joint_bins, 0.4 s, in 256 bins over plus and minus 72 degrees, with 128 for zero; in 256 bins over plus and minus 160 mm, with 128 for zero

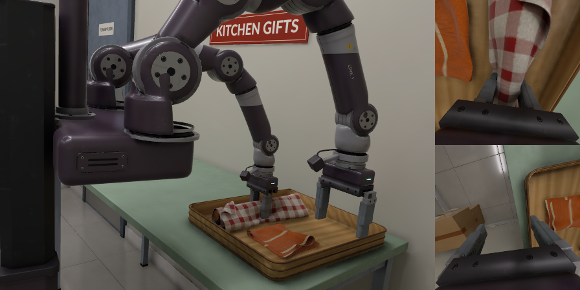R joints 13 31 35 89 0 25 -19, 441 -278 162, 0 0 -100, -10 99 0, 94. L joints -9 68 20 63 2 28 13, 524 111 29, 1 -1 -100, -9 100 -2, 44. Torso joints 843. Base. Camera -169 -780 444, 49 85 -18, 87 -49 8

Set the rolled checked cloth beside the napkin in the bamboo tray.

128 128 128 128 128 128 128 255 129 127 128 129 132 128 124 157 128 128 128 128
